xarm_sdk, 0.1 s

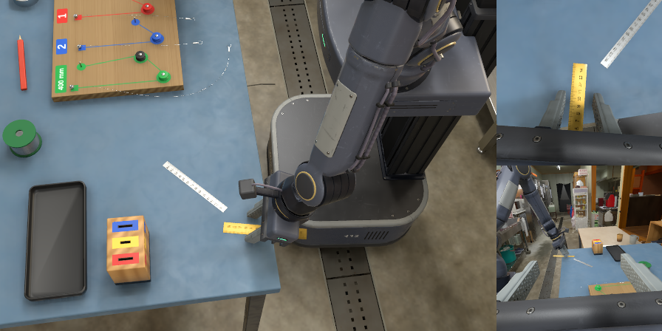R 448 -112 301, -1 100 -7, 100 2 5, 110. L 344 474 15, 42 -5 -90, -12 -99 0, 36. Camera 397 839 942, -5 -46 -88, -100 4 3
right.set_servo_cartesian([448.1, -112.4, 300.7, 146.6, -85.2, 124.3])
right.set_gripper_position(850)
left.set_servo_cartesian([343.8, 473.8, 15.2, 179.8, -25.3, -6.6])
left.set_gripper_position(278)

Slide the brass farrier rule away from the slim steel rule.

right.set_servo_cartesian([448.7, -111.1, 300.7, 146.2, -85.2, 124.7])
left.set_servo_cartesian([350.2, 472.5, 33.8, 179.8, -25.0, -8.8])
left.set_gripper_position(285)
